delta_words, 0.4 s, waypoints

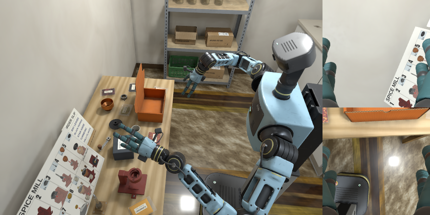R 157 821 1003, -44 90 6, 13 0 99, 112, tips 19 -66 131, 19 66 131, -19 66 131, -19 -66 131. L -144 648 499, -90 -12 43, 3 94 34, 112, tips 19 66 131, 19 -66 131, -19 -66 131, -19 66 131. Base. Camera 1862, 0 70 71, 100 0 0

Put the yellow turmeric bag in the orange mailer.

R right 0t500500500i500500500m500500500r500500500 L right 33 down 167 near 47 tipaway 37 ccw 23 tipright 50i500500500m500500500
